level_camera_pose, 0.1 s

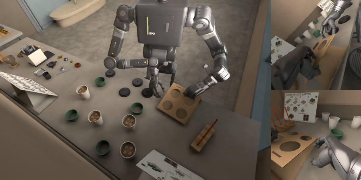R 116 802 602, 47 79 -38, -53 -9 -84, 46, tips 15 17 124, 24 77 125, 7 77 125, -10 41 66, -21 39 59. L 283 769 541, -19 98 -3, 94 19 28, 10, tips 18 -30 107, 18 -65 107, 6 -44 67, -10 -42 59, -22 -40 54. Base. Camera 847, -7 78 62, 100 9 0
R529701400547579462447491416046t500500500i500500500m500500500r500500500l500500500 L571692385481598497594519528010t500500500i500500500m500500500r500500500l500500500 B500500500

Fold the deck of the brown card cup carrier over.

R529701401547579462447491416046t500501500m500499500l501500499 L570696388476597499592523531009t500499498i500499500m500501503r500501502l501500501
